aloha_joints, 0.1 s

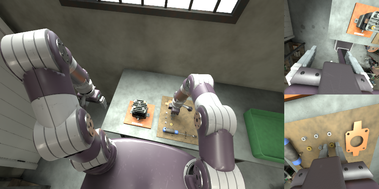R joints -10 66 25 73 0 16 -80, 468 -118 834, 0 0 -100, 100 1 0, 26. L joints 31 1 37 116 0 26 -31, 299 332 1089, 0 0 -100, 0 -100 0, 94. Torso joints 857. Base. Camera 12 16 1720, 54 11 -84, 21 -98 0
[0.543, 0.022, 0.643, 2.032, 0.001, 0.445, -0.543, 1.00, -0.172, 1.149, 0.433, 1.282, -0.007, 0.271, -1.400, 0.27, 0.857, 0.000, 0.000, 0.000]

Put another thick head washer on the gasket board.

[0.544, 0.022, 0.643, 2.033, 0.001, 0.445, -0.545, 1.00, -0.187, 1.026, 0.442, 1.372, -0.007, 0.296, -1.384, 0.27, 0.857, 0.000, 0.000, 0.000]
